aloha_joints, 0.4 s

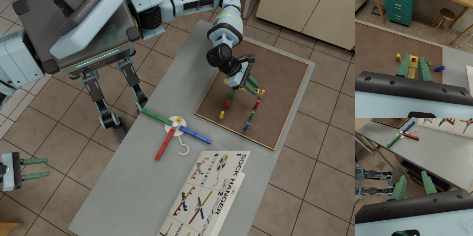R joints 61 64 -5 107 -61 88 -49, 458 -314 171, 11 81 -58, 99 -13 0, 37. L joints 119 86 -88 128 -143 82 86, 505 503 130, 63 50 -60, 63 -77 2, 21. Torso joints 346. Base. Camera 846 37 1058, -36 14 -92, 43 90 -4
[2.077, 1.507, -1.538, 2.238, -2.498, 1.431, 1.496, 0.19, 1.058, 1.118, -0.092, 1.870, -1.057, 1.531, -0.862, 0.34, 0.346, 0.000, 0.000, 0.000]

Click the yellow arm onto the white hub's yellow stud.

[2.045, 1.576, -1.521, 2.355, -2.474, 1.227, 1.343, 0.00, 1.058, 1.118, -0.092, 1.870, -1.057, 1.531, -0.862, 0.34, 0.346, 0.000, 0.000, 0.000]
